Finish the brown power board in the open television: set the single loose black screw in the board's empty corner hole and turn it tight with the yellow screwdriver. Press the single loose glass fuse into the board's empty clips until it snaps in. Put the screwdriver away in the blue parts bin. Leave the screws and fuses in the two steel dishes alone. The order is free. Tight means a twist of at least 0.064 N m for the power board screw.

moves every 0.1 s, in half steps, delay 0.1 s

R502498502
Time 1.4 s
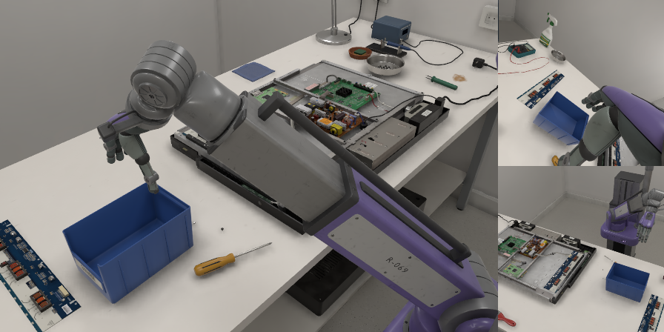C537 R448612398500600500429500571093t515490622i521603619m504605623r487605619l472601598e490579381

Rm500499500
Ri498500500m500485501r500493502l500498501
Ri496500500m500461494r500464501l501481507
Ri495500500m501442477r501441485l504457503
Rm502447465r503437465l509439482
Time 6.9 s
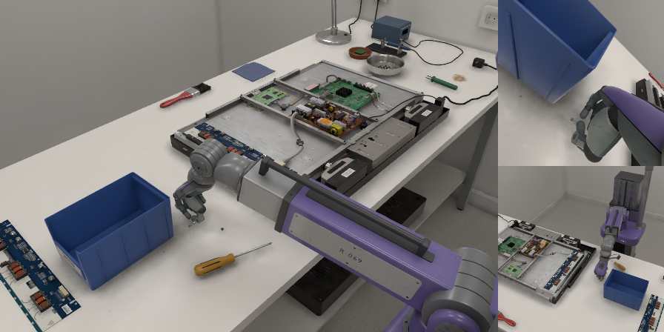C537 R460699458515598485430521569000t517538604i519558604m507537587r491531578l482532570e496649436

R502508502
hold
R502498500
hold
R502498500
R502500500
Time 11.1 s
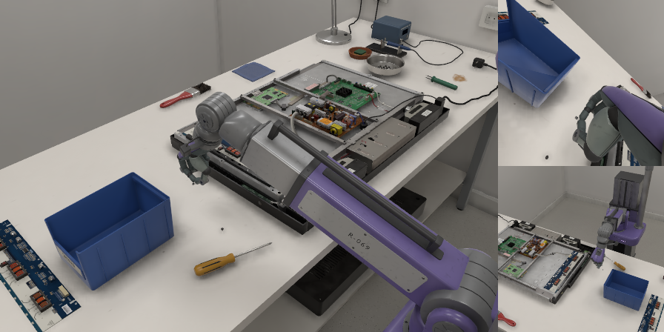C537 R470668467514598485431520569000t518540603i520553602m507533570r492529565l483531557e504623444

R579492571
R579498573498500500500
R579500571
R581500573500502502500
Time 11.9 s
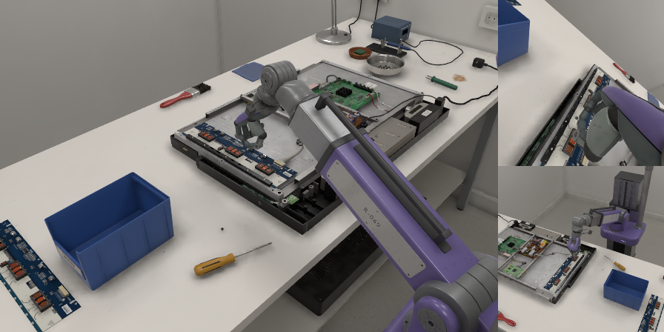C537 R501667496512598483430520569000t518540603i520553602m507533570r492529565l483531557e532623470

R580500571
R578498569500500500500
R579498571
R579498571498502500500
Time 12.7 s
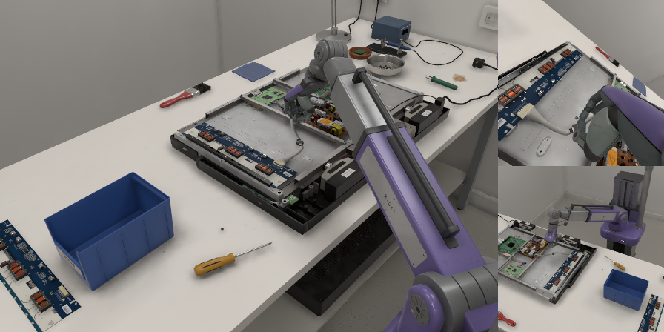C537 R537667528509598480430520569000t518540603i520553602m507533570r492529565l483531557e560622499

R579500571500502500500
R579498571498502500500
R580498571
R578498569500500500500
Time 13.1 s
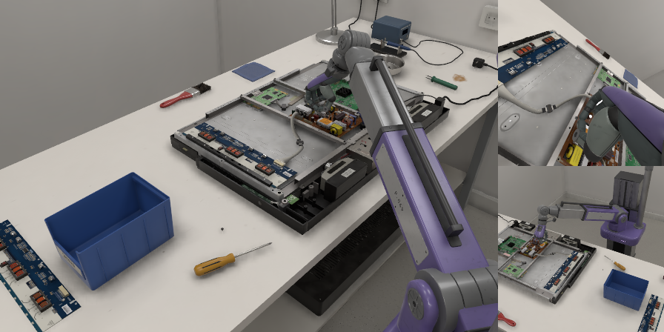C537 R552667542508597479431521569000t518540603i520553602m507533570r492529565l483531557e574621514

R578502569500500500500
R576510570
R569522563500500502500
R550536544
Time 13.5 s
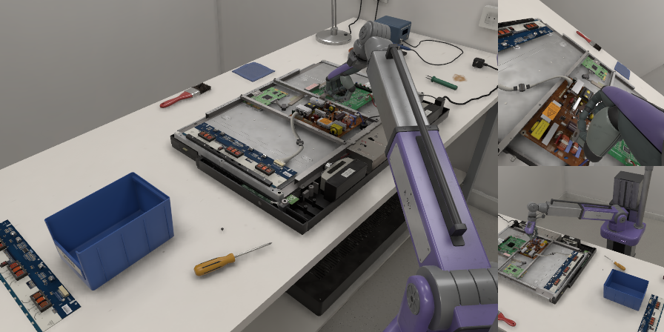C537 R569670558507597478430521569000t518540603i520553602m507533570r492529565l483531557e588623528

R534542527500500500500
R515538511
R505528503
R500512498
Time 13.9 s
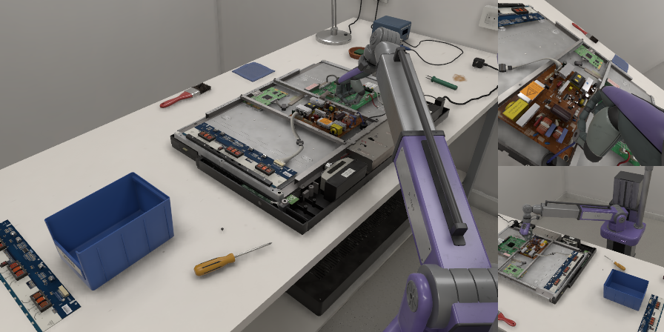C537 R574677562507597478430521569000t518540603i520553602m507533570r492529565l483531557e592630532

R500502498
hold
hold
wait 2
R497498497
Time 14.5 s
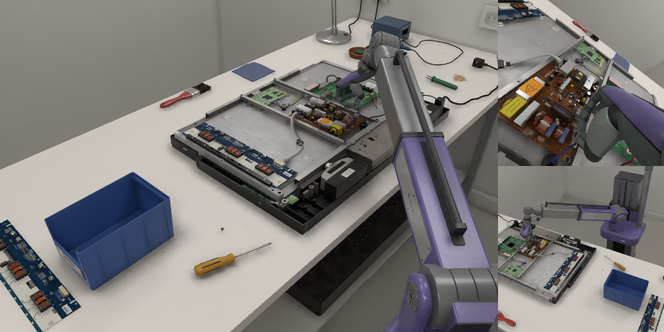C537 R574678562507597478430521569000t518540603i520553602m507533570r492529565l483531557e592630532

hold
hold
hold
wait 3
R502502498
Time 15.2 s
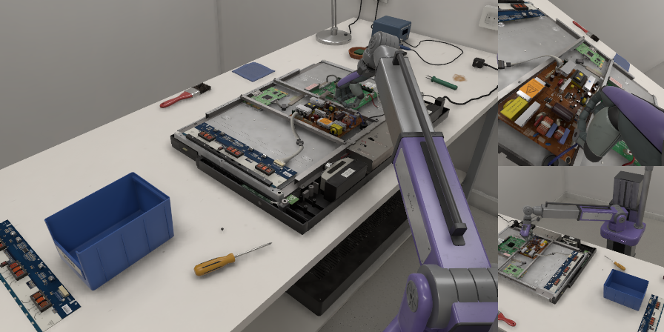C537 R574678562507597478430521569000t518540603i520553602m507533570r492529565l483531557e592630532

R502506500
R504512499
R504514499
R505514497t501503499i501496497r500500498l501500500
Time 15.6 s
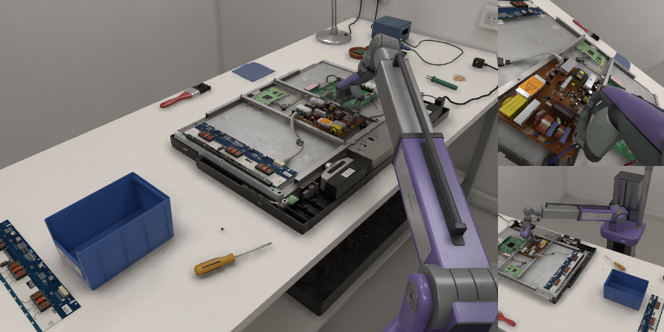C537 R574681562507597478430521569000t518540603i520553602m507533570r492529565l483531557e592633532

R507512494
R509508492
R507504492t500504498
hold
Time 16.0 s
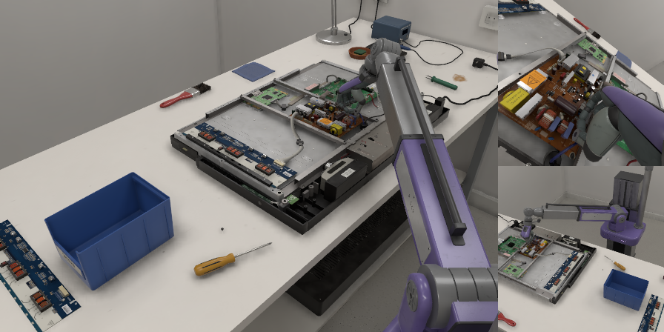C537 R576683561507597478430521569000t518541603i520553602m507533570r492529564l483531556e594635531

hold
hold
R502500498
R502502498
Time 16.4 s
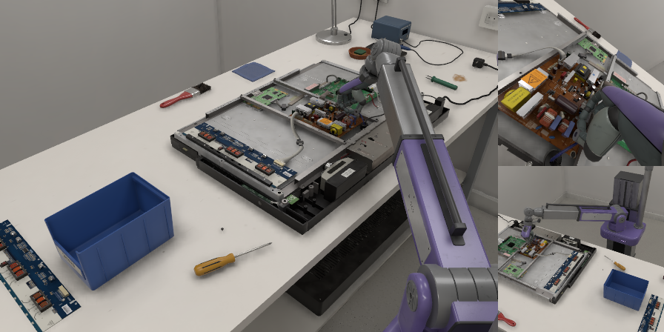C537 R576683561507597478430521569000t518541603i520553602m507533570r492529564l483531556e594635531

R502504498
R502504498
R502504498
R502504498500502500500
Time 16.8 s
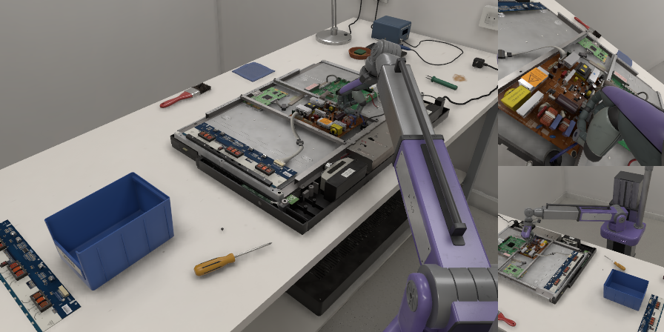C537 R576684561508597478431521569000t517541603i520553602m507533570r492529564l483531556e594635531

R502504498
hold
hold
R500498500
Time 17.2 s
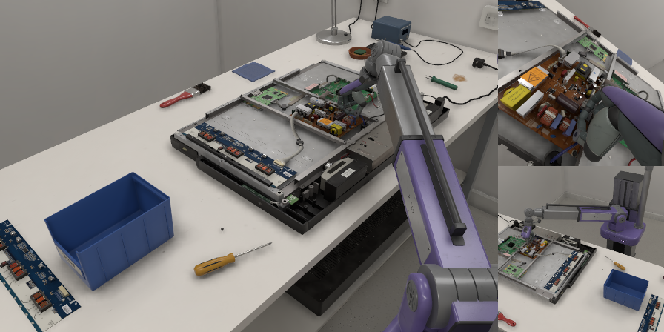C537 R576684561508597478431521569000t517541603i520553602m507533570r492529564l483531556e594636531

hold
R500500498
hold
R500498500
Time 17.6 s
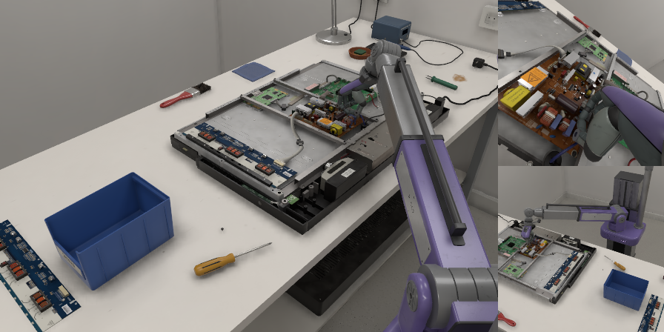C537 R576684561508597478431521569000t518541603i520553602m507533570r492529564l483531556e594635531

hold
hold
hold
hold
Ri500497498m500500502r499500500l500500502
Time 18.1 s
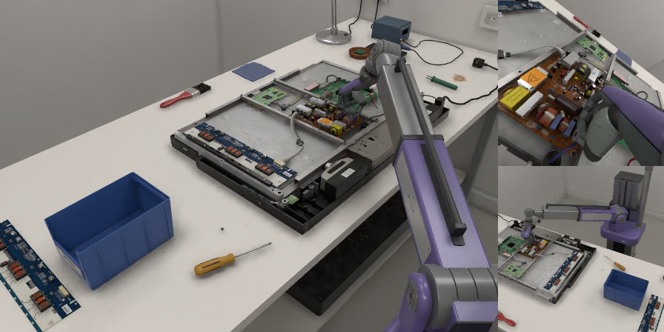C537 R576684561507597478431521569000t518541603i520553602m507533570r492529564l483531556e594635531

Rt500501500i500500499m500500503r499500503l500500505
Rt500498501i499503501m500500511r499502510l500501508
Rt500497501i499504501m500502509r500501508l500500509
Ri499504502m500502508r500501505
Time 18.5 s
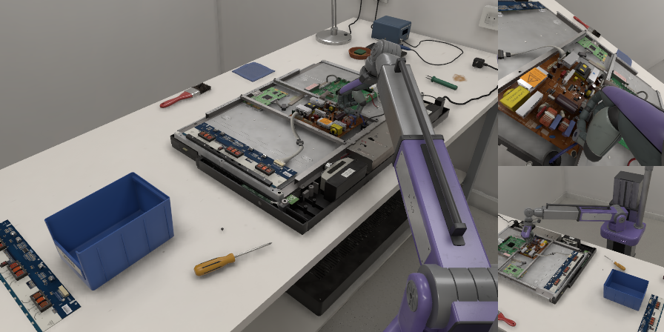C537 R576684561507597478431521569000t518540603i519556603m507533578r492530572l483531563e594635531

Rt500497501i500502501m500501504r500501503l499500503
Rt500497501m500501503r500501503l500500502
Ri500501500m500501503l500501502
Rt500497501m499501503r500501503l500501505
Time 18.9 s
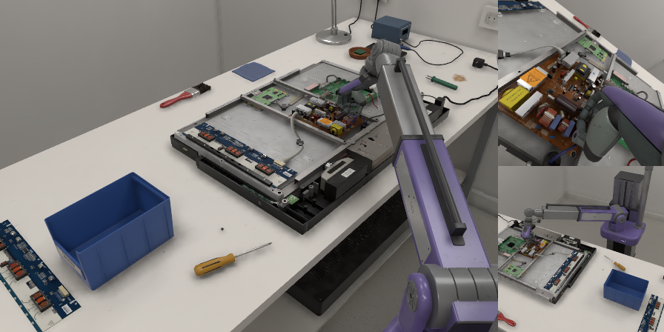C537 R576684561508597478431521569000t518539603i519557603m507535583r492531577l482531567e594635531

Rm499501503
Rt500496502m500501503l500501502
R499498496l500501501
R499492496502498502500m500501502
